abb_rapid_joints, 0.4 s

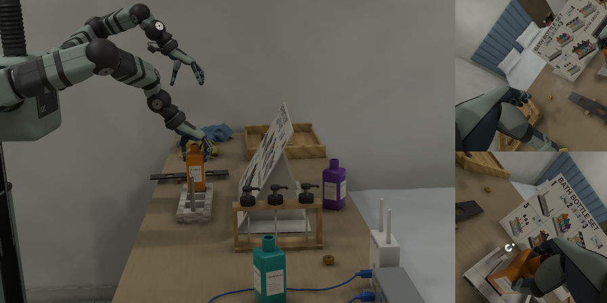R joints 108 -5 63 84 58 15 -7, 537 72 132, -2 2 -100, 99 13 -2, 46, tips 13 9 105, 17 67 105, 3 67 105, -10 67 102. L joints 160 68 43 113 70 -4 -49, 470 363 313, 0 0 -100, -100 0 0, 81, tips 13 10 103, 18 -89 104, 3 -89 105, -11 -90 102. Torso joints 751. Base. Camera 834 -1629 603, -11 96 -26, 99 11 -5
T_ROB_R: MoveAbsJ [108.1,-4.9,63.0,83.9,57.6,15.0,-7.1], vmax, fine, tool0;
T_ROB_R: g_MoveTo 45.5;
T_ROB_R: Set_thumb [12.7,8.8,104.6];
T_ROB_R: Set_index [16.9,66.8,105.3];
T_ROB_R: Set_middle [3.2,67.1,105.3];
T_ROB_R: Set_ring [-10.1,67.1,102.4];
T_ROB_L: MoveAbsJ [159.7,68.1,42.6,112.9,70.1,-4.4,-49.4], vmax, fine, tool0;
T_ROB_L: g_MoveTo 80.6;
T_ROB_L: Set_thumb [12.6,10.3,103.3];
T_ROB_L: Set_index [17.7,-89.0,104.3];
T_ROB_L: Set_middle [3.4,-89.5,105.3];
T_ROB_L: Set_ring [-10.6,-90.1,102.1];
Set_torso [750.6];
Set_base [0.0,0.0,0.0];

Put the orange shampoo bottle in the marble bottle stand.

T_ROB_R: MoveAbsJ [106.3,-5.5,61.6,83.4,56.3,16.4,-7.1], vmax, fine, tool0;
T_ROB_R: g_MoveTo 30.4;
T_ROB_R: Set_thumb [14.8,51.7,89.6];
T_ROB_R: Set_index [17.5,40.6,98.4];
T_ROB_R: Set_middle [3.7,53.9,102.2];
T_ROB_R: Set_ring [-9.5,60.8,101.5];
T_ROB_L: MoveAbsJ [159.8,68.2,42.6,112.9,70.2,-4.4,-49.4], vmax, fine, tool0;
